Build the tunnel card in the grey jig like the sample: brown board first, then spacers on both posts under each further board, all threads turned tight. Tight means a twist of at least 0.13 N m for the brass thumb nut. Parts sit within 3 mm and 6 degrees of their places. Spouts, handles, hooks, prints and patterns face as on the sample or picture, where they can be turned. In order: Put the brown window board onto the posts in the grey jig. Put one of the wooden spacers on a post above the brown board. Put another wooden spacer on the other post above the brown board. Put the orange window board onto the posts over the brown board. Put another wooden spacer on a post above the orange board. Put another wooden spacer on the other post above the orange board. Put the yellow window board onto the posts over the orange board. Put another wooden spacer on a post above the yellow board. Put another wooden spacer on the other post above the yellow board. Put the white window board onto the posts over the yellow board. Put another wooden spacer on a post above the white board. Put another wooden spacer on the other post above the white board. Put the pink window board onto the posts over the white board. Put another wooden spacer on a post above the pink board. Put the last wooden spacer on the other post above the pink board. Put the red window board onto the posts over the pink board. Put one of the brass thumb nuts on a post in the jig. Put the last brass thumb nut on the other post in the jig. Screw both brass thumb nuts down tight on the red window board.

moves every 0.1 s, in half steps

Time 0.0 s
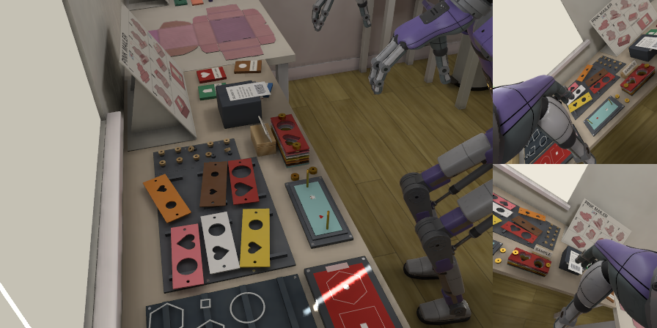C539 R553613512500600500400500503096t515488623i521606624m504606625r487607622e577575587 L566602422500600500600500498096t515512623i521394624m504394625r487393622e654578391

hold
R500506500e492516498 L500506500e495512496
R500520500e478544494 L498520499e486534489
R498538499e470568492 L497536501e481554484
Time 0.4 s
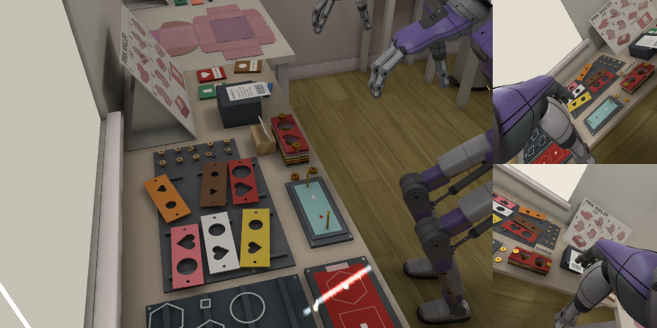C539 R553617512500600500400500503096t515488623i521606624m504606625r487607622e574580587 L565605422500600500600500498096t515512623i521394624m504394625r487393622e653581389

R498550499501500498500e470576492 L497548501e483562485
R498546499e477566493 L500546500e487558489
R500538500e483556494 L501538498e489550495
R500536500e485554495 L500536500e491546496
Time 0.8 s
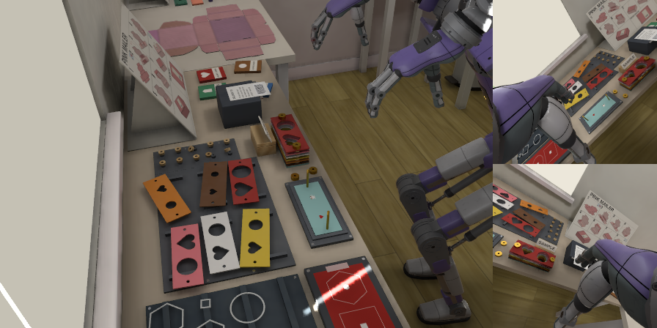C539 R552626512501600500400501503096t515488623i521606624m504606625r487607622e569594585 L565615422500600500600500498096t515512623i521394624m504394625r487393622e650594387

R500536500e485552495 L500536500e490546497
R500536500e484552492 L500536500e492548498
R502526501e485548490 L503528499e491544500
R503510499499500502500e488530492 L504510500e494526499
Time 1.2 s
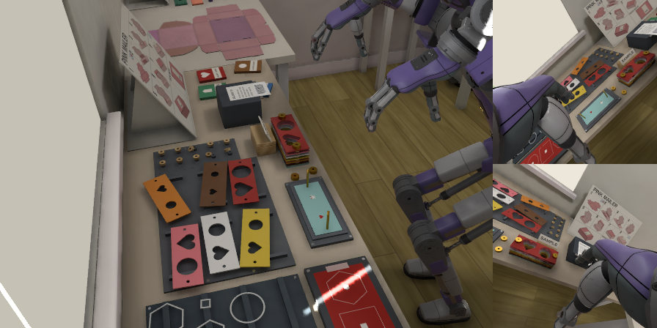C539 R552633513501600500400501503096t515488623i521606624m504606625r487607622e565606583 L565622422500600500600500498096t515512623i521394624m504394625r487393622e648604386

hold
hold
hold
hold
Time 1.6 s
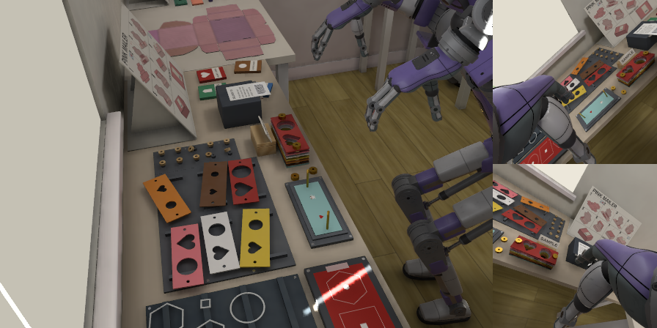C539 R553633512500600500400500503096t515488623i521606624m504606625r487607622e565607583 L566621422500600500600500498096t515512623i521394624m504394625r487393622e648605386

hold
B502503502
B504507504
B507512507
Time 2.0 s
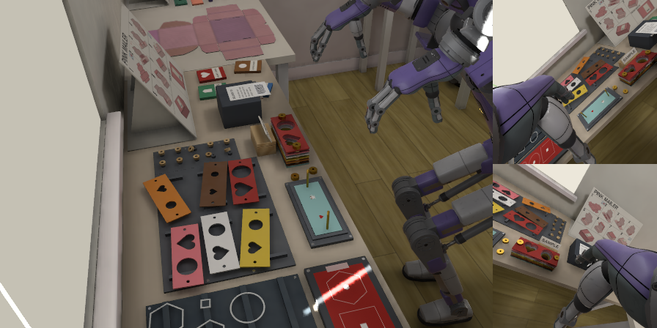C539 R552633511500600500400500502096t515488623i521606624m504606625r487607622e564607581 L565621421500600500600500498096t515512623i521394624m504394625r487393622e648605385

B510517510
B513522513
B515526515
B517530517
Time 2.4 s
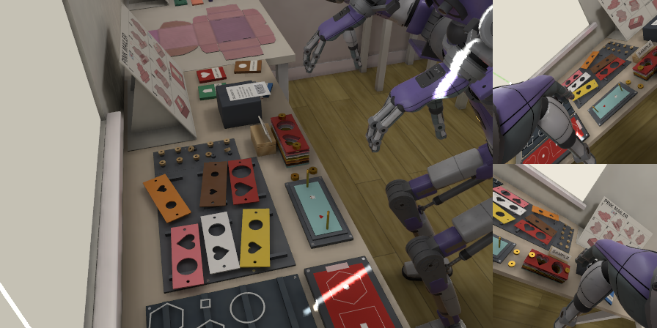C539 R546633497500600500400500498096t515488623i521606624m504606625r487607622e555607568 L563621408500600500600500502096t515512623i521394624m504394625r487393622e647605376

B518532518
B519534520
R500500500 B520536521
B521537521
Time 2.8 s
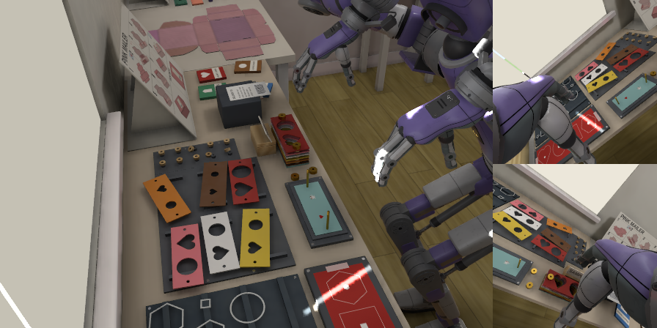C539 R537633473500600500400500492096t515488623i521606624m504606625r487607622e543607547 L560621385500600500600500509096t515512623i521394624m504394625r487393622e646605360

B521537521
B520536520
B519534520
B518531519
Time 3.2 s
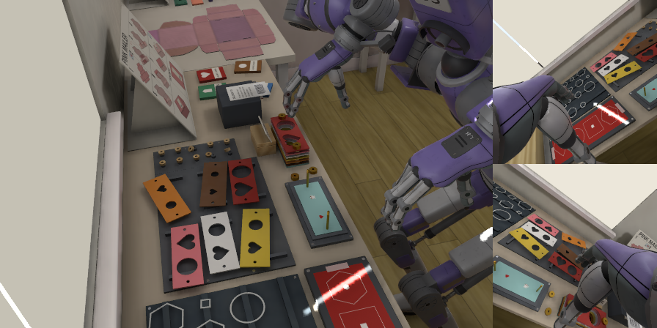C539 R531633450500600500401500485096t515488623i521606624m504606625r487607622e532607524 L559621363500600500599500515096t515512623i521394624m504394625r487393622e646605344

B517529517
B515526515
B513523513
B510518510
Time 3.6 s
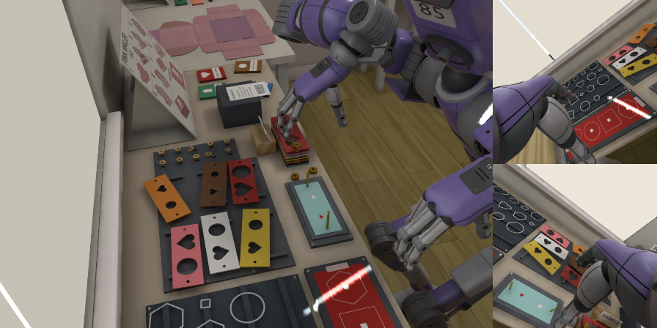C539 R527633433500600500402500481096t515488623i521606624m504606625r487607622e524607507 L559622348500600500598500519096t515512623i521394624m504394625r487393622e647605332

B507513507
B504508505
hold
hold
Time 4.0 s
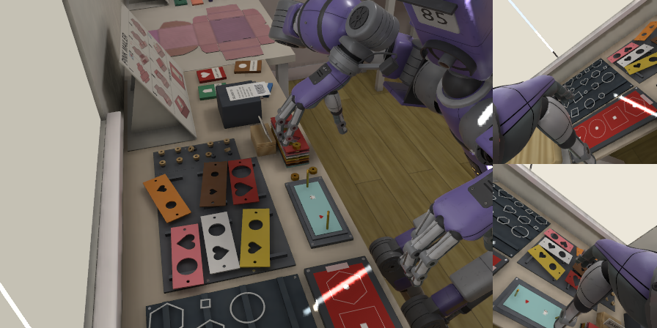C539 R526633429500600500402500480096t515488623i521606624m504606625r487607622e522607500 L559622344500600500598500520096t515512623i521394624m504394625r487393622e648605328

hold
hold
hold
E497501
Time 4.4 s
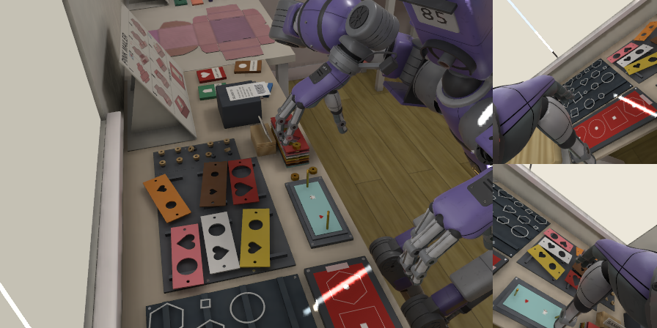C539 R526633429500600500402500480096t515488623i521606624m504606625r487607622e522607501 L559621345500600500598500520096t515512623i521394624m504394625r487393622e648605328

E484504
E466509
E456511
E465509
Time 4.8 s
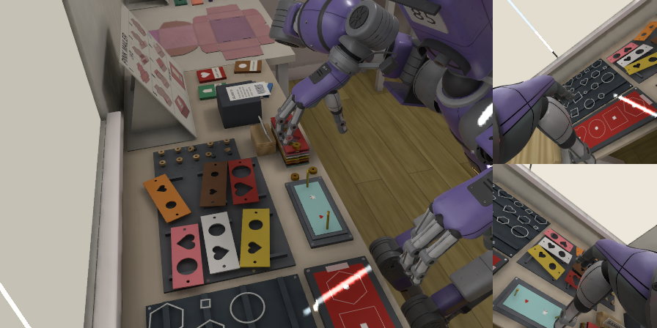C539 R526633429500600500402500480096t515488623i521606624m504606625r487607622e522607501 L559621345500600500598500520096t515512623i521394624m504394625r487393622e648605328

hold
hold
hold
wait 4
Li499500500m500505500r500501500
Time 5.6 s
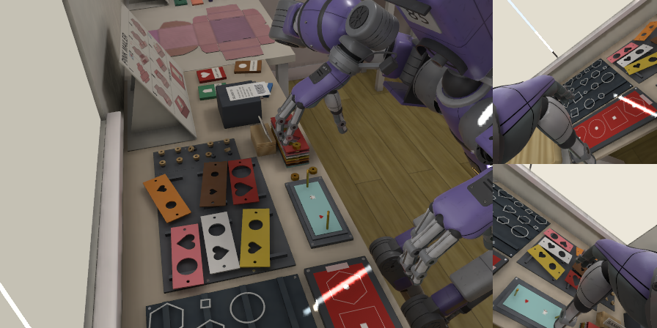C539 R526633429500600500402500480096t515488623i521606624m504606625r487607622e522607501 L559621345500600500598500520096t515512623i521394624m504394625r487393622e648605328

Li497500500m500529496r500518501
Li496500500m501553477r501547490
Li495500500m502551460r502562461
Lm502529456r502542450
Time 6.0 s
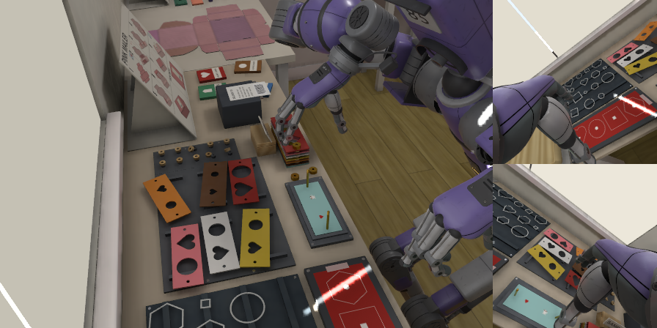C539 R526633429500600500402500480096t515488623i521606624m504606625r487607622e522607501 L559621345500600500598500520080t515512623i518395624m505439611r488430617e648605328

Lr502516458
Lm500501490r501502481
Lm500501497
Lr500500498
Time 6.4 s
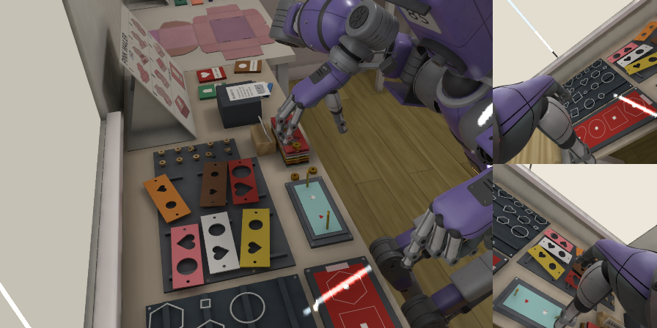C539 R526633429500600500402500480096t515488623i521606624m504606625r487607622e522607501 L559621345500600500598500520072t515512623i515395624m506456576r490460567e648605328

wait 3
Rm500499500
Ri498500500m500485500r500492501
Ri496500500m500453485r500462496
Ri495500500m501446465r502438471
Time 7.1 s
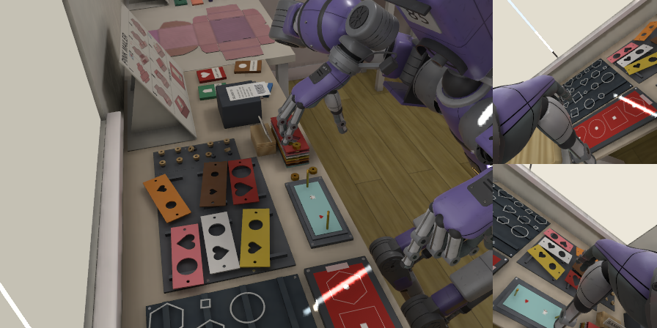C539 R526633429500600500402500480096t515488623i520606624m504595625r487600622e522607501 L559621345500600500598500520071t515512623i515395624m506457574r490460566e648605328

Rm502460454r503448450
Ri498500500m502484466r503475455
Rr501496474
Rm501499495r500500491
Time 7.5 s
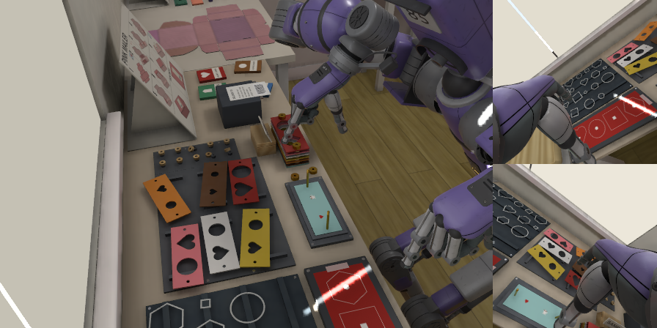C539 R526633429500600500402500480072t515488623i516605624m506544577r490540573e522607501 L559621345500600500598500520071t515512623i515395624m506457574r490460566e648605328

Rr500501496
hold
Rr500500499
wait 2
R501502498
R505506496498498495500
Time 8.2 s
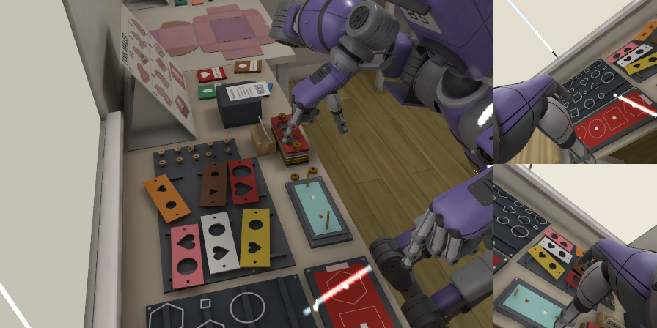C539 R526633429500600500402500480072t515488623i515606624m507544575r490540566e522607501 L559621345500600500598500520071t515512623i515395624m506457574r490460566e648605328

R512512491496496486500
R518518487493494480500e498512504
R528522481489492474500e497514510
R538524477487492466500e494522511
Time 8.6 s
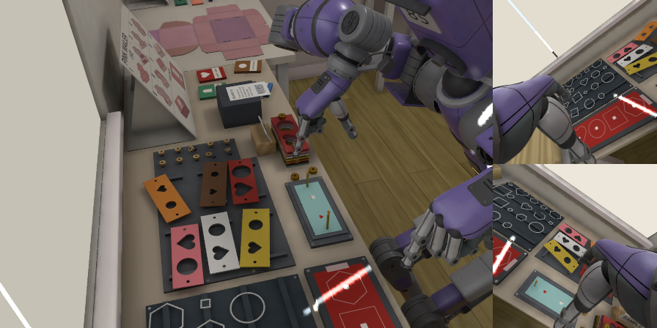C539 R531636426514599495404513475072t515488623i515606624m507544575r490540566e521610501 L559621345500600500598500520071t515512623i515395624m506457574r490460566e647605328

R547524473483490456500e494530511
R555520471479490450500e494534511
R564512467475492441500e494540515
R568498464472496435500e494546515
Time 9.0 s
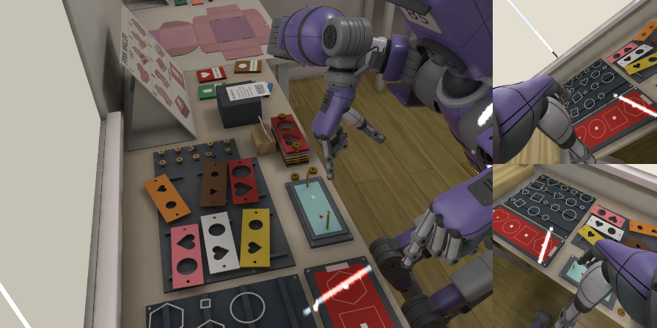C539 R546640418555581481419547463072t515488623i515606624m507544575r490540566e520617503 L559621345500600500598500520071t515512623i515395624m506457574r490460566e648605328

R569482465470498426500e497548514
R565464465467502418500e499554515
R554440464464508412500e501554519
R534420466463514405500e504558518
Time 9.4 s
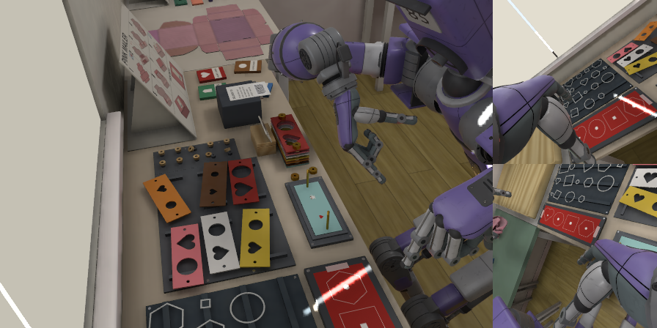C539 R561628409589527464457575450072t515488623i515606624m507544575r490540566e519628507 L559622345500600500598500520071t515512623i515395624m506457574r490460566e648605328

R506404469464518398500e506562522
R469394474465526392500e510566524
R428394481468532387500e513566526
R383408489472538384500e518566526
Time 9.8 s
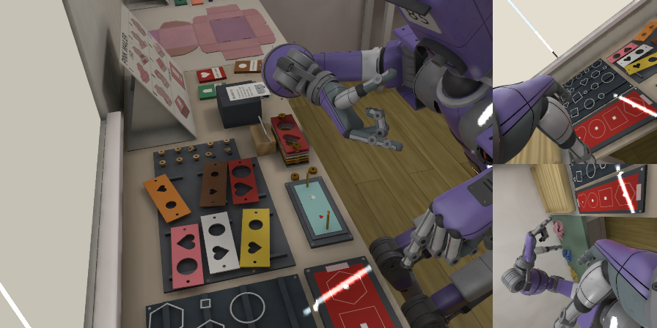C539 R550603404569448450508574434072t515488623i515606624m507544575r490540566e521641512 L559621345500600500598500520071t515512623i515395624m506457574r490460566e647606328

R342434498477542380500e522566526
R310470510483546377500e526564528
R322500517488546393500e521542528
R350518520496548411500e516514529
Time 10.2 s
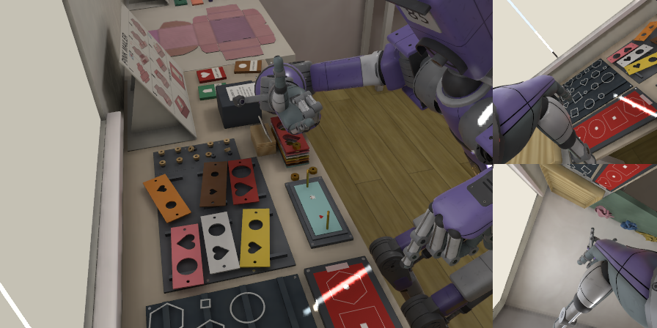C539 R510596406489415448535546418072t515488623i515606624m507544575r490540566e526652517 L559622345500600500598500520071t515512623i515395624m506457574r490460566e648605328

R374538522506546421500
R386560529513546427500e511490531
R386580542515546422500e510484533
R378592565512546406500e510474535
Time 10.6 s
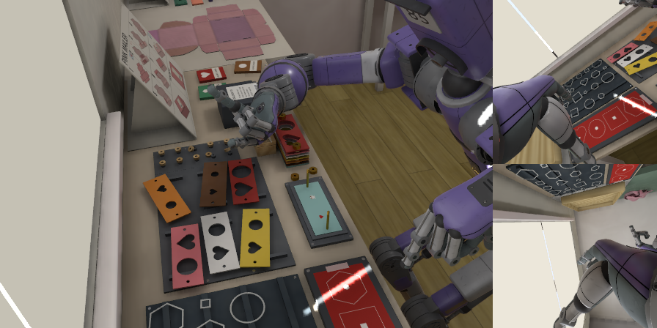C539 R481612414428446456529534411072t515488623i515606624m507544575r490540566e528650524 L559622345500600500598500520071t515512623i515395624m506457574r490460566e647606328

R380586590498544392500e510464535
R397580601481544385500e510460535
R420576609469548385500e511458534
R449568606465550394500e513462530
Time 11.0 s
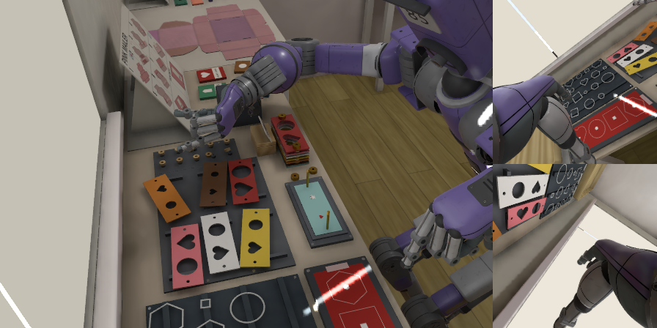C539 R461630435402509485516505401072t515488623i515606624m507544575r490540566e531642531 L559621345500600500598500520071t515512623i515395624m506457574r490460566e647606328

R469562606464552398500e514464528
R494552595465552410500e515470527
R509542587467552418500e514472524
R520534577470550426500e515474522
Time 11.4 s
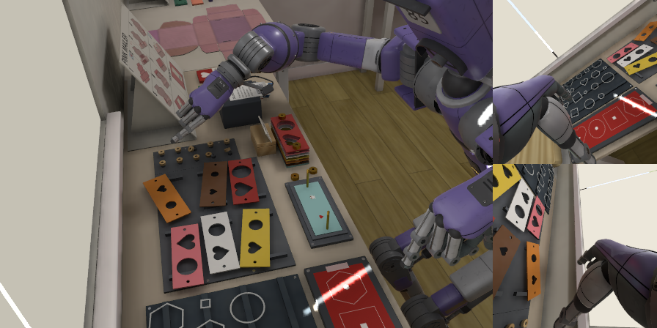C539 R459644457430571508470481406072t515488623i515606624m507544575r490540566e534636538 L559621345500600500598500520071t515512623i515395624m506457574r490460566e647606328

R527526567471548432500e515478519
R533518557474544440500e514480517
R533512548478540449500e514482517
R533506541481536455500
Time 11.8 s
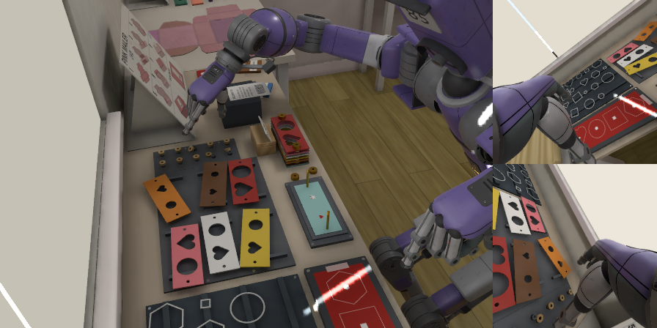C539 R469650471476597507431488429072t515488623i515606624m507544575r490540566e538631542 L559622345500600500598500520071t515512623i515395624m506457574r490460566e647606328

R530502532486530463500
R523500524489524471500
R518500517492516477500
R514500512495512484500
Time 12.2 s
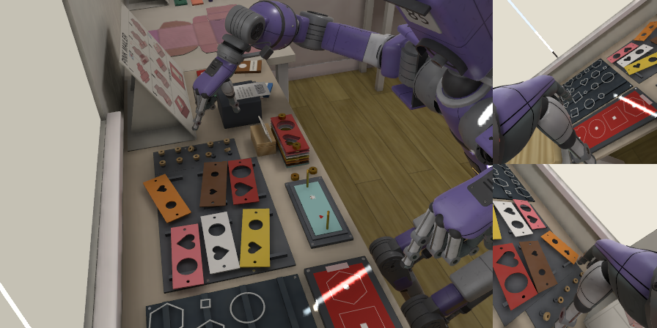C539 R475650476498600501419499442072t515488623i515606624m507544575r490540566e539630544 L559621345500600500598500520071t515512623i515395624m506457574r490460566e647606328

R508498507498506492500
hold
hold
hold
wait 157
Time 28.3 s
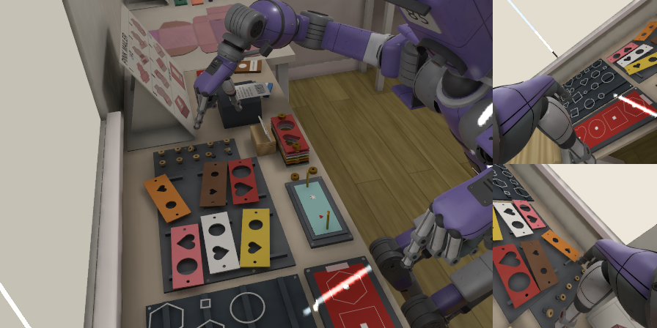C539 R475650477500600500418500443072t515488623i515606624m507544575r490540566e539630544 L559621345500600500598500520071t515512623i515395624m506457574r490460566e647606328

L498502499502500501500
L493504496504498502500
L484508491508498502500e486516488
L477512488511498504500e475530479
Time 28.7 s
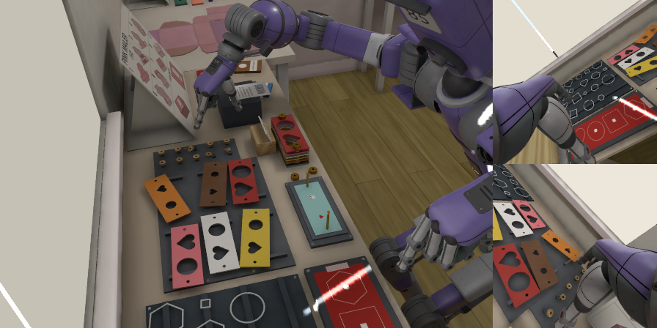C539 R475650477500600500418500443072t515488623i515606624m507544575r490540566e539630544 L557623344499600505598500521071t515512623i515395624m506457574r490460566e646607327

L469518485516496504500e466540475
L462522486518494505500e460546473
L452528487519494503500e451548473
L442534493520496502500e437554473
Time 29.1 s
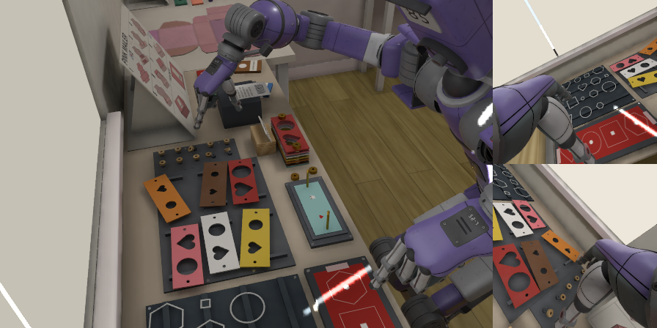C539 R475650477500600500418500443072t515488623i515606624m507544575r490540566e539630544 L547628341495598518597500525071t515512623i515395624m506457574r490460566e637617321

L432538499521496500500e429556475
L422542510521496500500e418558480
L412548523520498497500e406554485
L406546538516500495500e398546494
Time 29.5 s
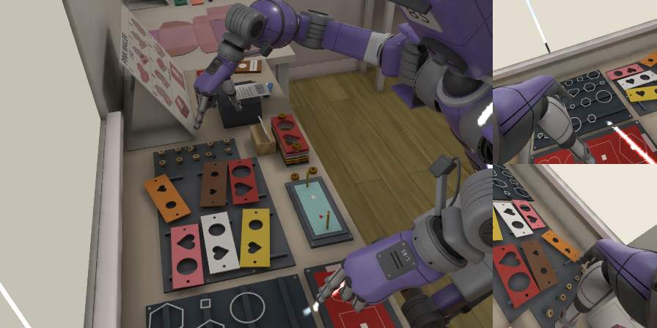C539 R475650477500600500418500443072t515488623i515606624m507544575r490540566e540629544 L530637345497594534596494526071t515512623i515395624m506457574r490460566e619630317

Re503496504 L402544554512502495500e390538506
L399544568508502493500e382532515
L402540579504502493500e385520526
L405536594499504493500e381510538
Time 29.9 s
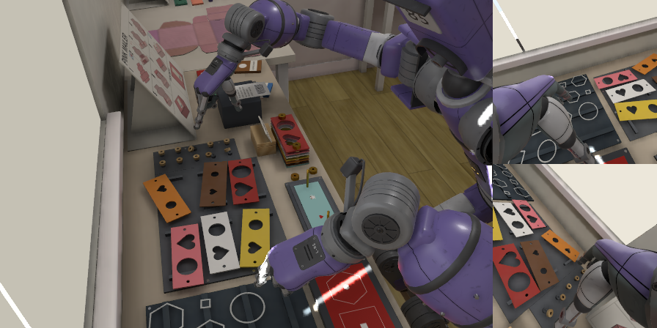C539 R475650477500600500418500443072t515488623i515606624m507544575r490540566e540629544 L508647361503592538596487524071t515512623i515395624m506457574r490460566e593637320

L411532604494506494500e386500547
L420528609489506496500e390492556
L428522611483504498500e397484562
L438516610482504499500e405476569
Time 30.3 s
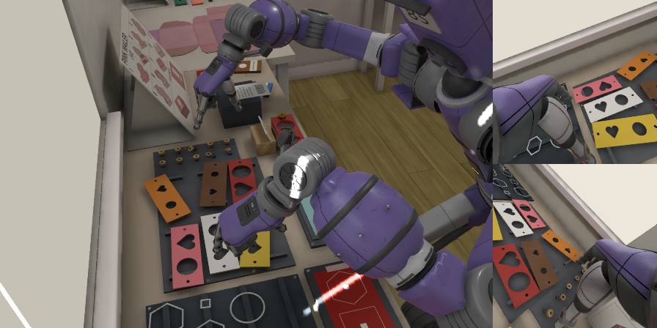C539 R475650477500600500418500443072t515488623i515606624m507544575r490540566e540629544 L491652384509595529597485521071t515512623i515395624m506457574r490460566e569635332

L448512604480504503500e418474571
R500500500 L456508597479504505500e429472571
L465506588478502506500e443472567
L474504577480502507500e456472560
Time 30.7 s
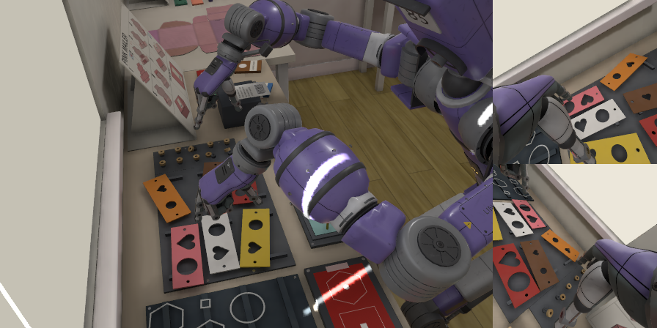C539 R475650477500600500418500443072t515488623i515606624m507544575r490540566e540629544 L482654404506599513597491521071t515512623i515395624m506457574r490460566e553629348

L478500565482502508500e462476557
L482498554484502509500e471480548
L489500542487502507500e478482540
L494498528490502506500e488484526
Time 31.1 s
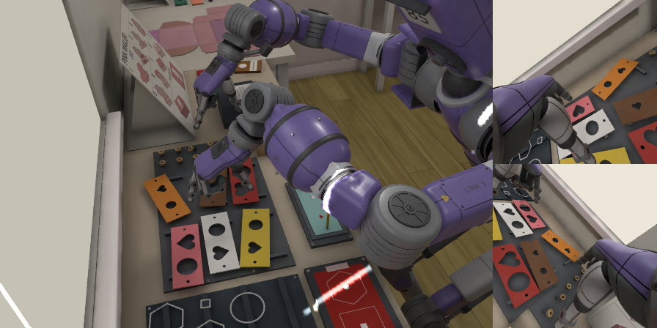C539 R475650477500600500418500443072t515488623i515606624m507544575r490540566e540629544 L479654415502600502598498520071t515512623i515395624m506457574r490460566e546624358

L495500518
L496498507499500502500
hold
hold
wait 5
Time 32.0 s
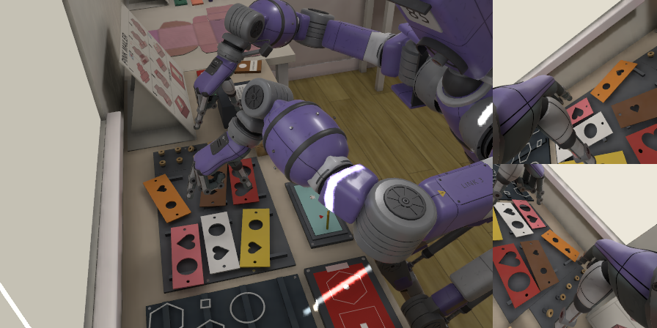C539 R475650477500600500418500443072t515488623i515606624m507544575r490540566e540629544 L478654416500600500598500520071t515512623i515395624m506457574r490460566e545623361

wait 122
E497500
E480505
E456511
E436516
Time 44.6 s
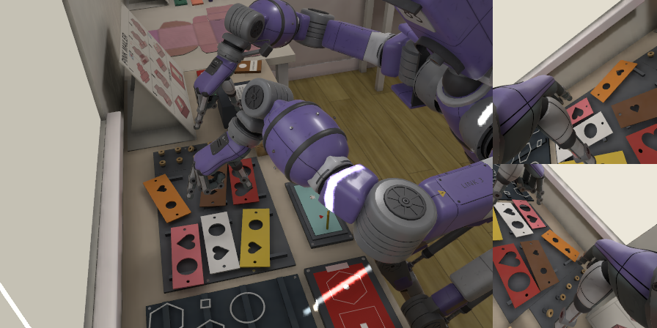C539 R475650477500600500418500443072t515488623i515606624m507544575r490540566e540629544 L478654416500600500598500520071t515512623i515395624m506457574r490460566e545623360

E437516
E457511
hold
hold
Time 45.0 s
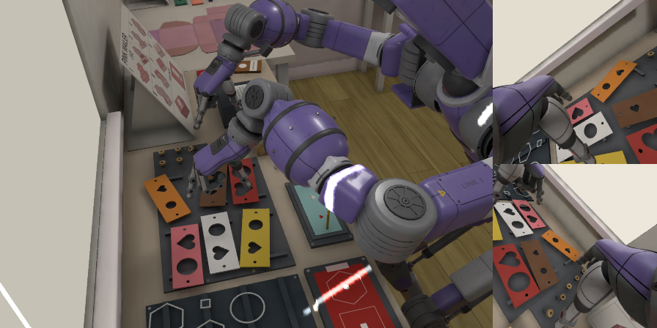C539 R475650477500600500418500443072t515488623i515606624m507544575r490540566e540629544 L478654416500600500598500520071t515512623i515395624m506457574r490460566e545623360

hold
hold
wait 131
R501500506500498500500t500503501i500497501 L499502506t500497501i500509502
R503500517500494500500t500509502i500492502 L496504518500502500500t500492502i500514502
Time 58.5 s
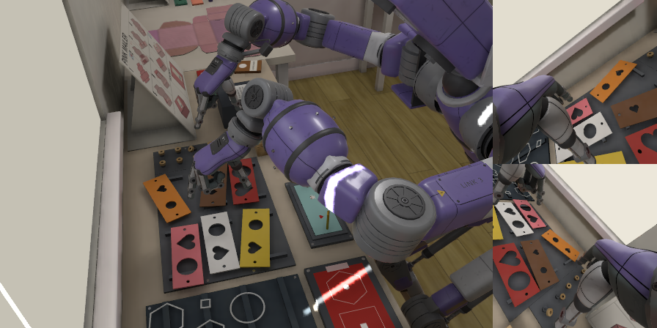C539 R475650478500600500418500442069t515489624i515604624m507544575r490540566e540629544 L478654417500600500598500519067t515511624i515400625m506457574r490460566e545623361

R505506536500482500500t500511501i500489501 L493514544500508500500t500489501i500516501
R508514553500470500500t500512500i500488499 L486526571500512500500t500488500i500510500
R507526555498460500500t500509497i500489493 L481544594500516500500t500490500i500504500
R505536546500456500500t500509492i500488486 L478556606500518502500t500497500i500505500e474522578
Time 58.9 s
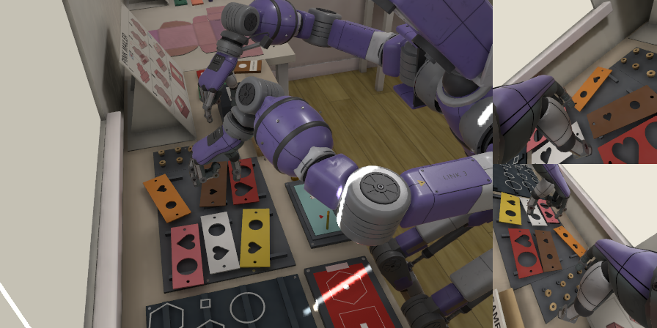C539 R477654488500600500435500424045t515505623i515586621m507544575r490540566e546631550 L474662434501600500600499509046t515496625i515413626m506457574r490460566e541626371

R503540527500458500500t500512484i500488484 L480556598500516502500t500484501i501519499m500500498r500500498e481520574
R502540511500464500500t500510485i501490489 L483550582500514500500t500497500i500499500m500499500r500500501
R500528502500476500500t501510490i502490496 L489534553i500494500m500500501r500500501
R500514500500488500500t501511496i501490499 L495518525502504502500m500500501
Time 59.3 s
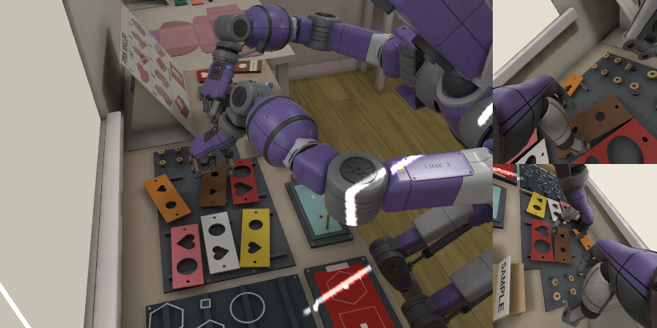C539 R477662491500600500454500411024t516518607i517572608m507544575r490540566e546634550 L471671449500600500600500501041t515492625i515415626m506456574r490460566e537630386

Rt502511499i501493500 L498506508
Rt501509500i500495500 Li500499500
R500500500t500502500i500500501
Rt499500499i501493498m500500498r500500499
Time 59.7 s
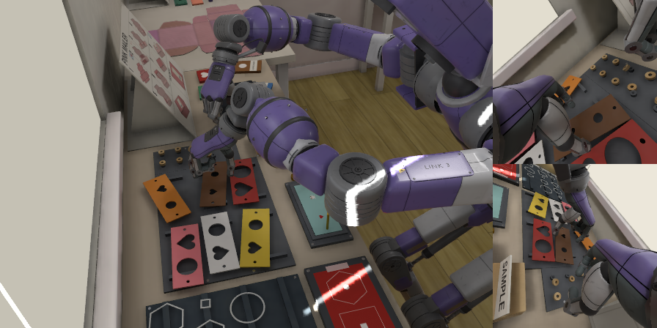C539 R477662490500600500454500411012t517528607i517566608m507544575r490540566e546634550 L471671450500600500600500500043t515493625i515414626m506456574r490460566e537631386

Rt499497500i500498500m500500499r499500500
Rt500503500r500500501
Rt501508498i501494498m500500499r500500499 L502500500
Rt501503500i500501500m500500501r501500500 L505500505498500498500
